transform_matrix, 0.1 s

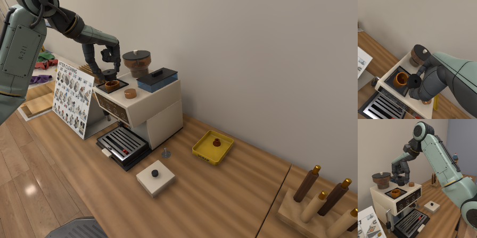R 484 -105 1077, 4 0 -100, 99 -12 4, 29, tips 20 23 149, 20 88 150, 8 55 76, -14 51 67. Camera 82 -630 1309, 68 42 -60, 49 -87 -6
matrix: 0.115 0.992 0.045 0.484 0.993 -0.115 0.004 -0.105 0.009 0.044 -0.999 1.077; gripper: 0.029; thumb: 0.020 0.023 0.149; index: 0.020 0.088 0.150; middle: 0.008 0.055 0.076; ring: -0.014 0.051 0.067

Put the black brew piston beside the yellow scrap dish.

matrix: 0.089 0.995 0.037 0.464 0.996 -0.089 0.006 -0.150 0.009 0.036 -0.999 1.095; gripper: 0.014; thumb: 0.020 0.041 0.145; index: 0.022 0.068 0.146; middle: 0.008 0.054 0.076
